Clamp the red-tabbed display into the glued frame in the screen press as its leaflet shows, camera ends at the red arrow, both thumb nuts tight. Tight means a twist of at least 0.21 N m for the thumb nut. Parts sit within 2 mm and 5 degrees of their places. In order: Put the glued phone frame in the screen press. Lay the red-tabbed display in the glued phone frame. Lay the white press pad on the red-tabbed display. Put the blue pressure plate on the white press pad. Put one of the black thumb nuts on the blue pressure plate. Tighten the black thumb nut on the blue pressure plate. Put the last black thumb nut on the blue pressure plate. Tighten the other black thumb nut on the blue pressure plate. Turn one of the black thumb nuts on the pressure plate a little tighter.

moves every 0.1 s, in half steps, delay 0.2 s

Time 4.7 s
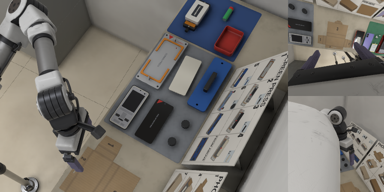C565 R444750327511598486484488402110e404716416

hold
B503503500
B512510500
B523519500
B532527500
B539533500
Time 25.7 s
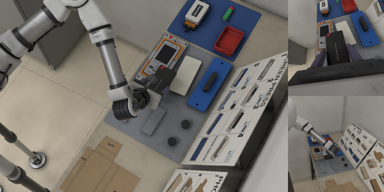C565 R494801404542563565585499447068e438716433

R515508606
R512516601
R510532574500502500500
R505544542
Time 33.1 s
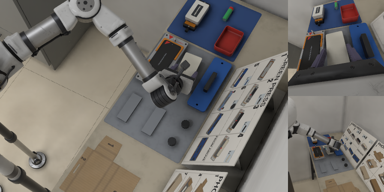C565 R518807419537561570589499454065e439728436

R459486534500504500500
R465498529
R467502527500502500500
R460506532500504500500
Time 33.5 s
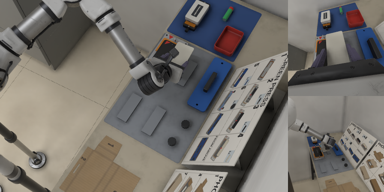C565 R510801425540561569587499451065e432722443

R452514538500506500500
R460530530500506500500
R477542519
R492538508
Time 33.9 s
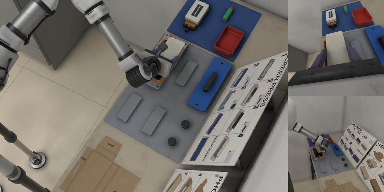C565 R502803432542561568585499448065e424720449

R498526502
R498512498
R500504500
R500500500500502500500
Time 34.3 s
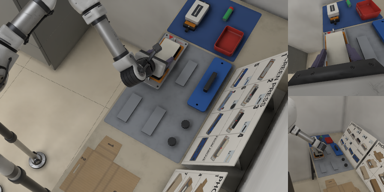C565 R499811435543561567585499447065e423724452

R500500500
hold
hold
R500502500
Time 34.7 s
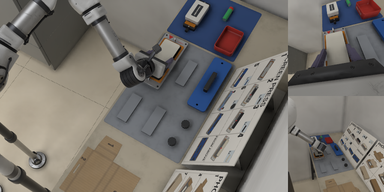C565 R499811435543561567584499446065e423724452

R500504500
R500508500
R500510500
R500508500
R500504500
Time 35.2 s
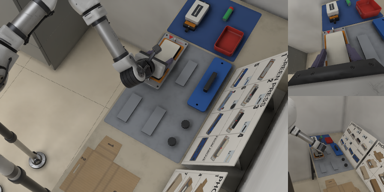C565 R499812435543561567584499446065e423725452

R500502500
hold
hold
R500500500500500500514
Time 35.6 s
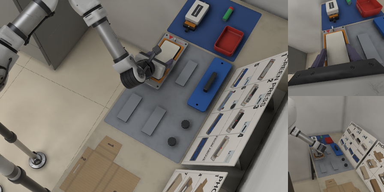C565 R499813435543561567584499446065e423726452

R500500500500500500513
hold
hold
hold
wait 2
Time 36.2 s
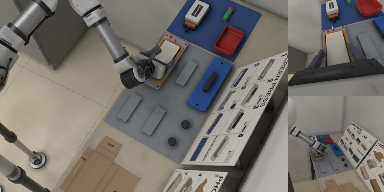C565 R499813435543561567584499446078e423726452

hold
R500492500e501488496
R502480498
R505462497
R510452492502500500467
R534456475
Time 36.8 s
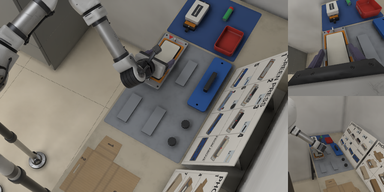C565 R499811435543561567584499446078e423724451

R562466455502500498500
R577480444503500497500
R579490440505500497500e563516441
R581494441e562520436
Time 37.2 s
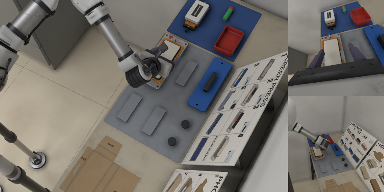C565 R508802428544559568584499446070e430722444

R581496441503500497500e558524433
R579500442503500497500
R575502443
R565502451504502499500
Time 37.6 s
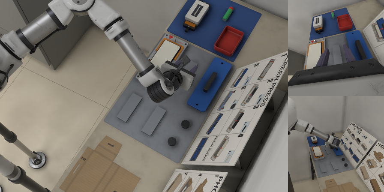C565 R523801417544557569585499447045e440726433

R552506463
R532512479502500498500
R512514492
R502510498500502498500
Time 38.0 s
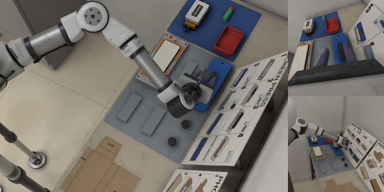C565 R537801406544555571584500447045e449732420

hold
hold
hold
R501504504
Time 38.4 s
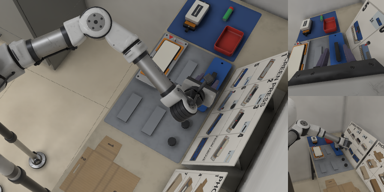C565 R539803405545554571584500446045e450734418

R505510507
R509520514
R512526517
R511532517
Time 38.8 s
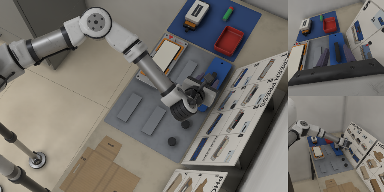C565 R539805406545554571584500446045e450734418

R506536512
R503528505
R502518502
R500508500
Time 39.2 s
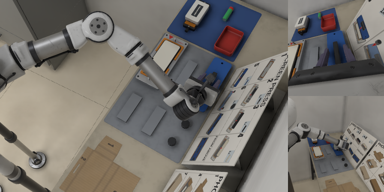C565 R541812409545554571584500446045e451739418

hold
R500500498500500500464
hold
R500500500
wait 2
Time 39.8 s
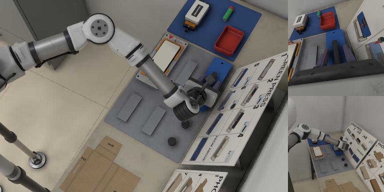C565 R541813409545554571584500446045e451740418

hold
hold
hold
hold
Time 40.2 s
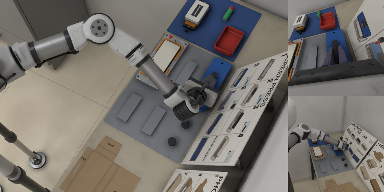C565 R541813409545554571584500446016e451740418

hold
R500490500
R500478500
R500454500
R493438505
R466434521
R438444537e462440557
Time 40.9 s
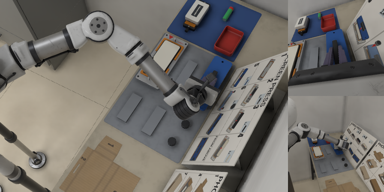C565 R541807409545555570584500446016e450735420

R419464551e452444567
R411482556e445456569
R409496557e442464567
R408500559e439466562
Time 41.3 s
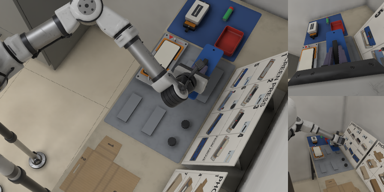C565 R530798416546554570584500446016e443726430

R408504559
R411508556
R426518545
R448524531
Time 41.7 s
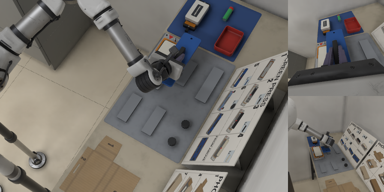C565 R509797430546554570584499446016e426718446

R474528517
R490524506
R498512500
hold
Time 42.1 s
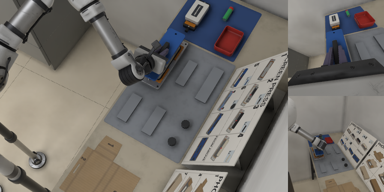C565 R499803436545555570584499446016e423720450

hold
R500502500
R500506500
R500512500
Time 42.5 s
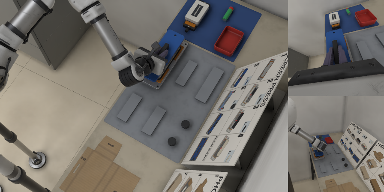C565 R499804436545555570584500446016e423720450

R500514500e507506495
R500516500e507506495
R500514498
R498512500
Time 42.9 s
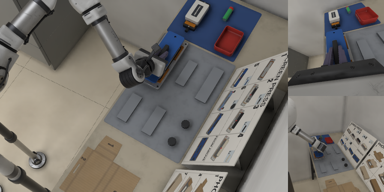C565 R499807436545555570584499446016e424722450

R500508500
hold
hold
hold
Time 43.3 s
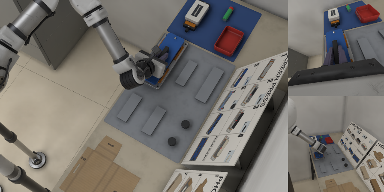C565 R499809436545554570584499446016e424723450

R500500500500500500520
hold
hold
hold
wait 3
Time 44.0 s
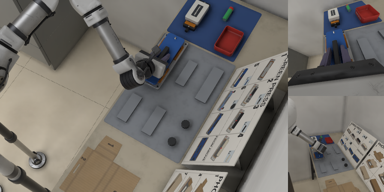C565 R499809436545555570584499446036e425724450

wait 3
R498492500498498502500
R498480498495496503500
R499462494493494505500
R501452488488488506514
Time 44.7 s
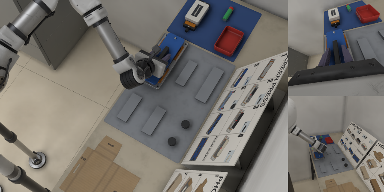C565 R499808436544556570585499447036e424723450

R505456468482482508500
R510472447477478511500
R515486434475476511500
R518494428473474510500e540514468
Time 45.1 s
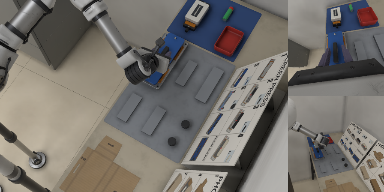C565 R500799429532567567591499458036e425719448

R519498426473474510500
R517500424473476508500
R518502422472476506500
R520502422472476504500
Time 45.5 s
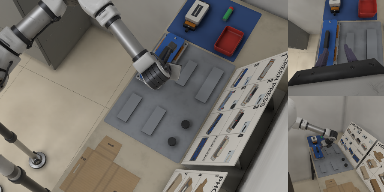C565 R504798413514581557597500476050e434723441

R522502423472476504500
R522502421472476504500
R522502421471474500500
R522504421471474500500
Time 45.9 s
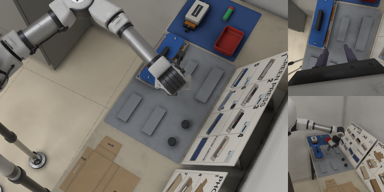C565 R508798399504590543600500492050e439728436

R522504423472476498500
R522506423472476496500
R521510427472476496500
R521518435472476496500
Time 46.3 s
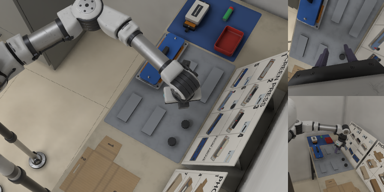C565 R512799382498597523599500511050e445733429

R515532452477480495500
R509540471483484494500
R505536489489490495500
R503526497493494496500
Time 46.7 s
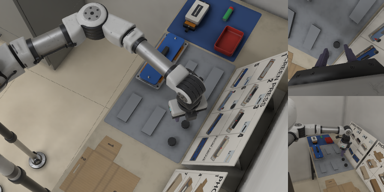C565 R516805369499600504596500529050e447741426

R500514498
R498506500498500500500
hold
hold
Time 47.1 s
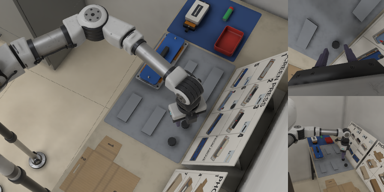C565 R516809368500600500595500531050e447744427

R500504500
R500510500
R500520500500502500500
R502526500
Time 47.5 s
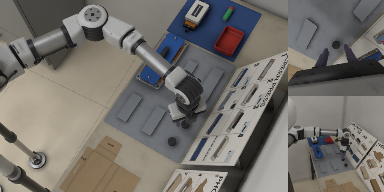C565 R516810368500600500595500531050e446745427

R502530500
R500528500
R498522500
R500514500
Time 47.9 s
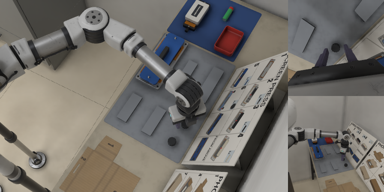C565 R516816369500600500595500530050e446748427

hold
R500502500
R500500500500500500471
hold
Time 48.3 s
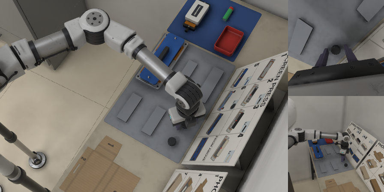C565 R516818368500600500595500530050e446748426

hold
hold
hold
hold
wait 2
